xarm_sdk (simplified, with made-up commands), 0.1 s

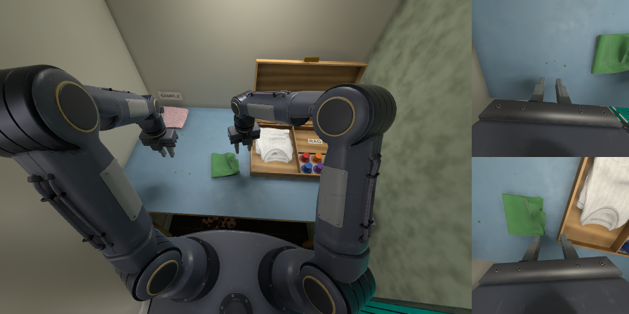R 485 16 134, -1 -1 -100, 35 -94 1, 41. L 422 306 152, 0 0 -100, 3 -100 0, 22. Base. Head 5 55. Camera 45 7 708, 57 5 -82, 9 -100 0
right.set_servo_cartesian([484.8, 15.8, 134.2, 179.7, 0.5, 20.3])
right.set_gripper_position(315)
left.set_servo_cartesian([422.4, 305.6, 152.0, -179.7, 0.0, 1.7])
left.set_gripper_position(168)
base.move(0.0, 0.0, 0.0)
head.move(5.0, 55.1)

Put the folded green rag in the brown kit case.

right.set_servo_cartesian([487.1, 32.0, 113.4, 180.0, 0.0, 20.5])
left.set_servo_cartesian([423.1, 305.7, 152.1, -179.8, 0.0, 1.6])
left.set_gripper_position(172)
head.move(4.9, 55.1)
